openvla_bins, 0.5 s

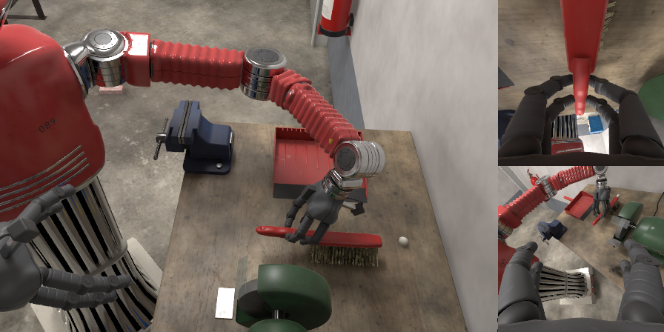R -216 102 552, 48 -8 87, 59 76 -26, 126, tips 18 -74 147, 18 74 147, -18 74 147, -18 -74 147. L 106 148 926, -43 68 60, -3 65 -76, 15, tips 18 15 145, 18 -16 146, -18 -16 146, -18 15 146. Camera 858, 1 -66 -75

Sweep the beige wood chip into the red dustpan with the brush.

128 128 128 128 128 128 255 128 128 128 128 128 128 128 128 128 128 128 128 125 79 173 152 131 130 1 128 128 128 128 128 128 128 128 128 128 128 128
